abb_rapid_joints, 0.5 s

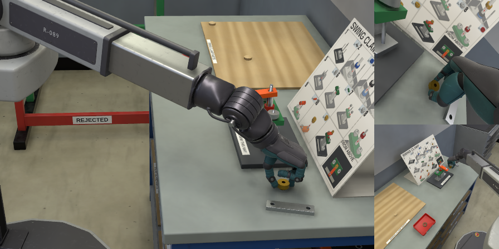R joints 26 81 190 26 -52 -47, 750 -262 876, 0 0 -100, 99 16 0, 8, tips 15 27 122, 16 65 123, 6 35 85, -8 31 76, -18 32 69. Torso joints 686. Camera 589 -1377 1661, -5 86 -50, 100 7 3
MoveAbsJ [26.4,80.6,190.0,26.2,-52.0,-46.8], vmax, fine, tool0;
g_MoveTo 7.7;
Set_thumb [15.0,27.4,121.6];
Set_index [15.5,64.8,122.5];
Set_middle [6.2,35.4,85.4];
Set_ring [-8.5,30.9,76.5];
Set_little [-18.3,31.6,68.8];
Set_torso [685.6];

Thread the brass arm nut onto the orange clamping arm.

MoveAbsJ [26.4,82.1,187.1,25.8,-53.3,-46.0], vmax, fine, tool0;
g_MoveTo 0.0;
Set_thumb [16.0,42.6,117.5];
Set_index [17.5,50.3,119.5];
Set_middle [7.2,32.6,77.7];
Set_ring [-8.2,29.1,69.5];
Set_little [-15.9,30.2,60.9];
